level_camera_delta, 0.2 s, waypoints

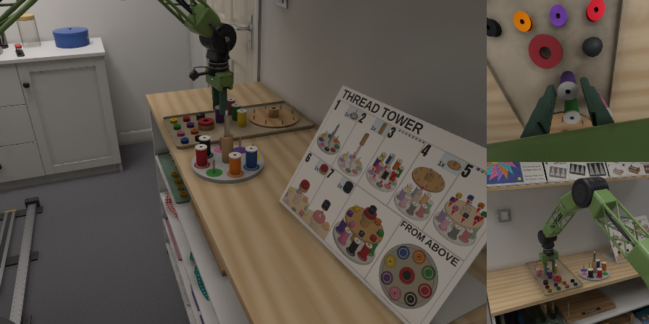R -79 504 1267, 0 100 0, -46 0 89, 44. Base. Camera 1369, 0 48 88, 100 0 0

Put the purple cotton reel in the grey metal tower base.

R500503500 B500500500
